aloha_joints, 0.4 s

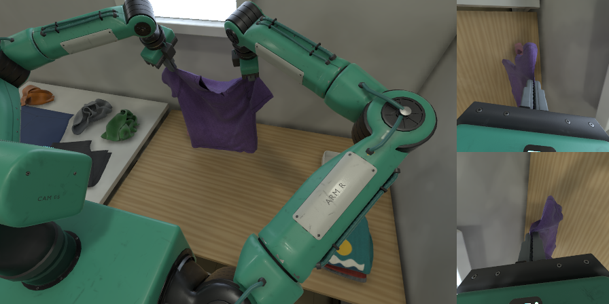R joints 116 33 -95 92 90 -85 132, 680 -150 445, 42 0 -91, -87 -28 -41, 3. L joints 117 30 -96 90 91 -85 134, 678 121 446, 42 1 -91, 87 -28 40, 2. Torso joints 626. Base. Camera 35 -288 871, 60 22 -77, 28 -96 -5
[2.035, 0.518, -1.675, 1.578, 1.591, -1.484, 2.343, 0.02, 2.016, 0.583, -1.652, 1.599, 1.572, -1.490, 2.304, 0.02, 0.626, 0.000, 0.000, 0.000]

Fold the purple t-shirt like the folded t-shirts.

[2.035, 0.519, -1.675, 1.579, 1.590, -1.484, 2.344, 0.00, 2.017, 0.583, -1.652, 1.600, 1.572, -1.489, 2.305, 0.00, 0.626, 0.000, 0.000, 0.000]
